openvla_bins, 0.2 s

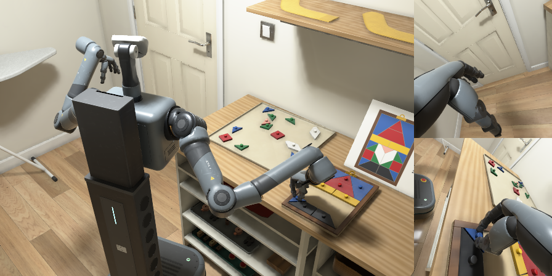R 344 217 1535, 4 83 56, -33 -52 79, 2, tips 17 32 123, 24 57 125, 6 44 70, -13 41 63. L -483 -307 2009, 3 82 57, -42 53 -74, 96, tips 17 13 122, 29 -106 123, 6 -107 125, -18 -107 121. Base. Camera 1105, -3 -82 -57

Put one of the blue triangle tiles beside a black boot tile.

125 130 128 128 128 128 0 128 128 128 128 128 128 128 128 128 128 128 128 128 128 128 128 128 128 255 128 128 128 128 128 128 128 128 128 128 128 128 128 128 128
